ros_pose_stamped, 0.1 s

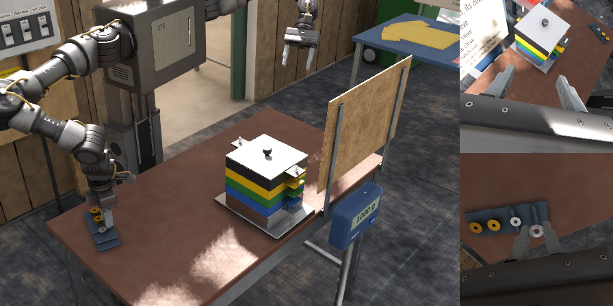R 257 -492 94, 0 0 -100, 92 -40 0, 23. L 486 209 400, 20 -67 -71, -96 -28 0, 71. Base. Camera 1163 -1184 1049, -47 69 -55, 82 57 1
right_pose: {position: {x: 0.2574, y: -0.4921, z: 0.0944}, orientation: {x: -0.836, y: -0.549, z: -0.001, w: 0.001}}
right_gripper: {position: 0.0229}
left_pose: {position: {x: 0.4864, y: 0.2090, z: 0.3996}, orientation: {x: 0.740, y: -0.555, z: 0.304, w: 0.227}}
left_gripper: {position: 0.0710}
base: {forward: 0.0000, left: 0.0000, turn_left: 0.000}

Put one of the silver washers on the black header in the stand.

right_pose: {position: {x: 0.2786, y: -0.4791, z: 0.1252}, orientation: {x: -0.790, y: -0.613, z: -0.001, w: 0.001}}
right_gripper: {position: 0.0000}
left_pose: {position: {x: 0.4873, y: 0.2093, z: 0.3992}, orientation: {x: 0.740, y: -0.555, z: 0.304, w: 0.227}}
